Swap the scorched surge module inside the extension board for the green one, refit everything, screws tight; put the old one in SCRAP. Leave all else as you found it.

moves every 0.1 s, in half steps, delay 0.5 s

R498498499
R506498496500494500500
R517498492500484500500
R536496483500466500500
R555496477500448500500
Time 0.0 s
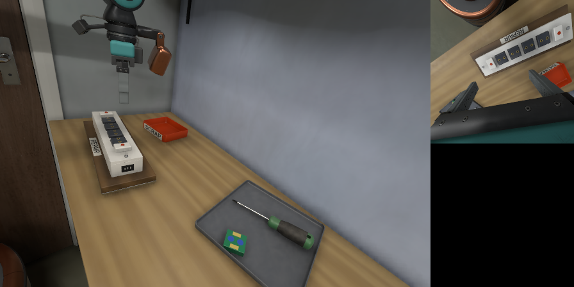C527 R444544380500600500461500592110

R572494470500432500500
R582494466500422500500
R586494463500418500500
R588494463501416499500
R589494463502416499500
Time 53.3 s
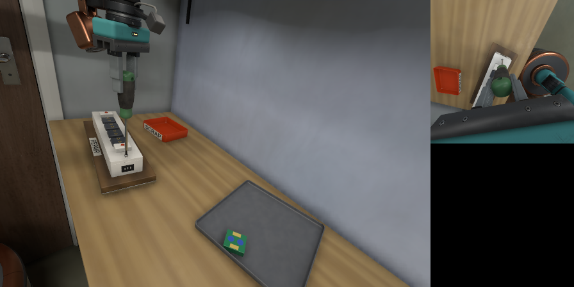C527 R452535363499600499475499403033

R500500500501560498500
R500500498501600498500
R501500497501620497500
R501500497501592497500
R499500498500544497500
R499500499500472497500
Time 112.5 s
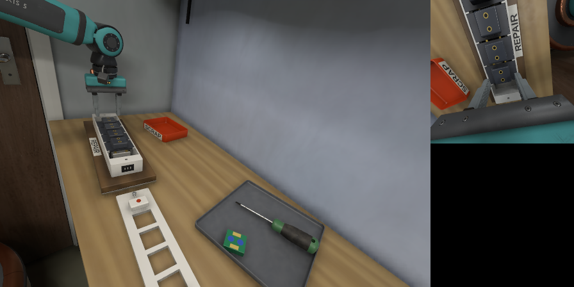C527 R417574412500600500418500443053

hold
R499510497
R499522497
R499532497
R499530497501500498500
R499524497
R499516497
R499510497
hold
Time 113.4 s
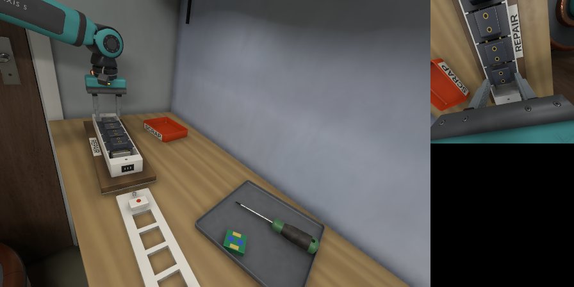C527 R418575412500600500418500443053

hold
hold
R498496499500500500482
hold
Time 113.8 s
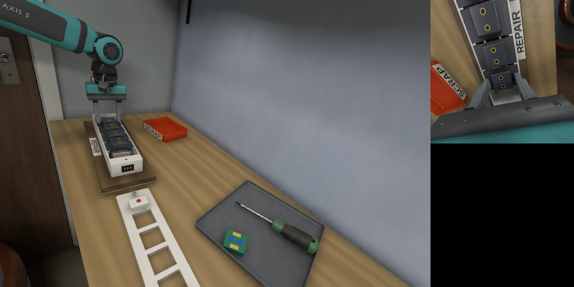C527 R418580412500600500418500443053

hold
hold
hold
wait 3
R499498497500500500494
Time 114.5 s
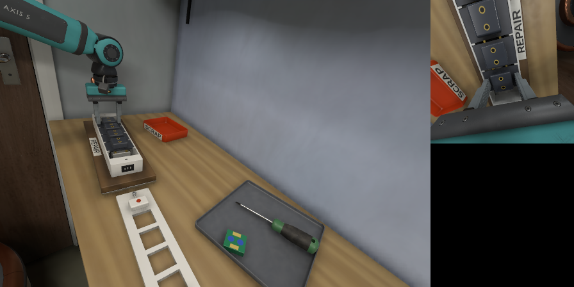C527 R418581412500600500418500443053

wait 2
R498494496
R498490496
R499480497
R501470498
R509456497
R526444498
R561444496
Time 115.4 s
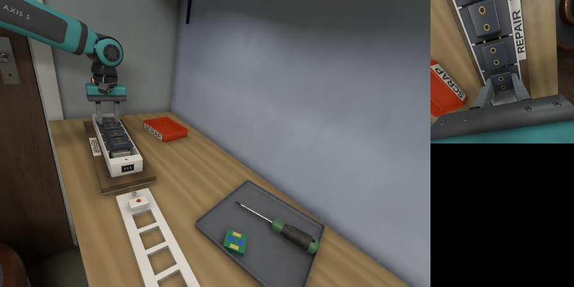C527 R418581412500600500418500443039

R597454494
R628472491
R638490491
R633516490
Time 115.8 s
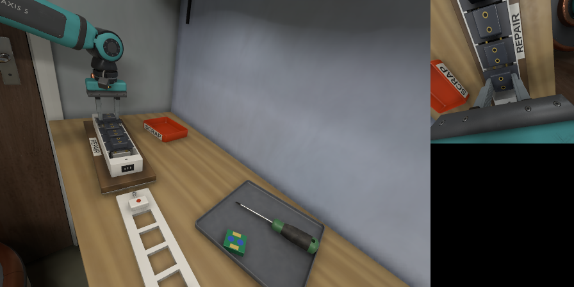C527 R418576412500600500418500443039

R621542491
R592570493
R564590495
R532600496
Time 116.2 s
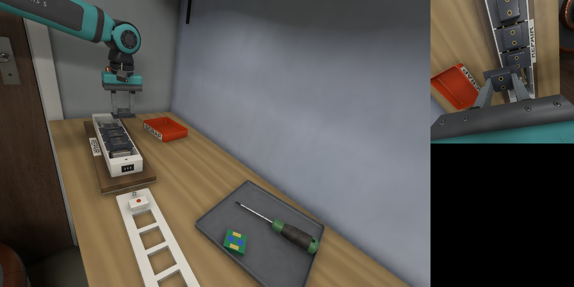C527 R434569411500600500418500443039

R514596497
R504580498
R499560497
R499540497
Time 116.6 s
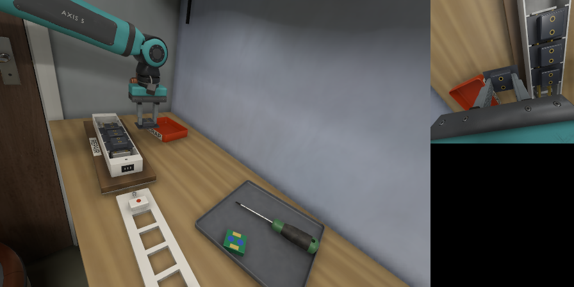C527 R453577410500600500418500443039

R499524497
hold
hold
hold
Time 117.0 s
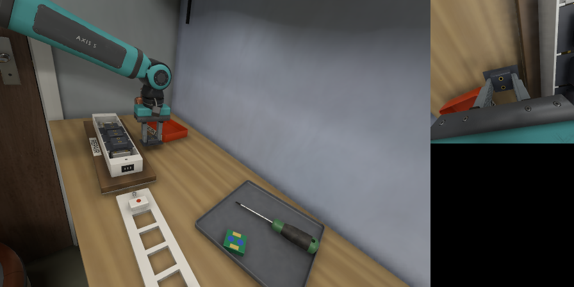C527 R456592410500600500418500443039

R498498499500500500514
hold
hold
hold
